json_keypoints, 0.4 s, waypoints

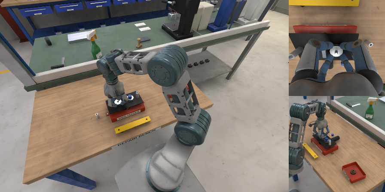R 488 39 92, 0 0 -100, 77 64 0, 34, tips 0 -28 157, 26 0 157, 0 25 157, -28 0 157. Base. Camera 7 126 687, 56 -31 -76, -48 -88 0
{"arm": {"points": [488.1, 39.2, 212.1, 467.1, 21.6, 92.1, 508.8, 56.6, 92.1], "thumb": [0.0, -28.2, 156.7], "index": [25.8, 0.0, 157.2], "middle": [0.0, 25.3, 157.0], "ring": [-27.5, 0.0, 157.1]}, "base": [0.0, 0.0, 0.000]}

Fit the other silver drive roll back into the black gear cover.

{"arm": {"points": [488.2, 39.0, 211.7, 454.5, 10.9, 91.7, 521.4, 67.2, 91.6], "thumb": [0.0, -46.2, 156.8], "index": [43.5, 0.0, 157.5], "middle": [0.0, 43.5, 157.2], "ring": [-43.7, 0.0, 157.3]}, "base": [0.1, 0.0, 0.000]}
